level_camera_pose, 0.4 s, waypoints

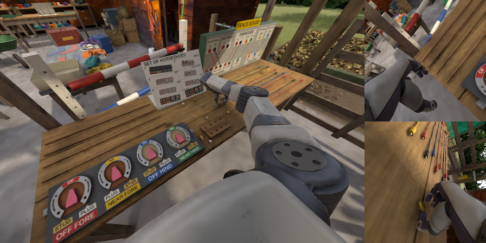R 275 554 645, 18 91 -38, 92 -2 39, 15, tips 17 26 107, 17 68 108, 6 44 75, -10 40 66, -21 39 60. L -599 378 99, 0 100 0, 23 0 -97, 67, tips 15 -6 124, 24 -87 126, 6 -88 125, -10 -41 66, -22 -39 60. Base. Camera 1423, 0 75 67, 100 0 0
R569638411518591462592498539015t500500500i500500500m500500500r500500500l500500500 L350594275500600500523500403067t500500500i500500500m500500500r500500500l500500500 B500500500

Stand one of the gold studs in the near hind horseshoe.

R569642411518591462592498540015l500500499 Ll501500499
